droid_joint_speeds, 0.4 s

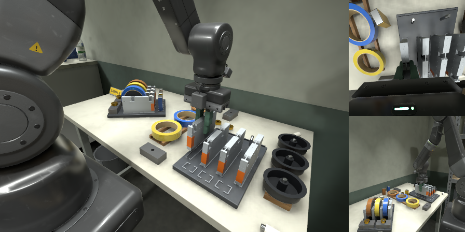R joints 13 33 111 0 35 -6, 400 -147 86, 1 0 -100, -14 -99 0, 14. Torso joints 463. Base. Camera 21 -290 331, 75 47 -46, 54 -84 1

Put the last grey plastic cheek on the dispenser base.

[0.01, 0.08, 0.01, 0.01, -0.09, -0.04, 1.00, 0.000, 0.000, 0.000, 0.000]
